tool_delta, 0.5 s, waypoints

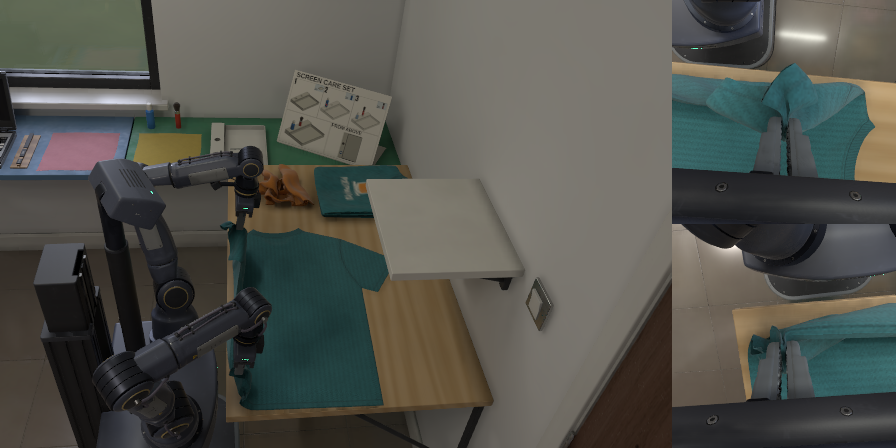R -127 1268 928, -14 99 -2, -13 0 99, 5. L -177 1192 1378, -14 99 -2, -13 0 99, 5. Base. Camera 2172, 6 64 76, 100 -9 0

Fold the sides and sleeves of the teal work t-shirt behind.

R500500501500500500501 L500500500500500500502 B500500500
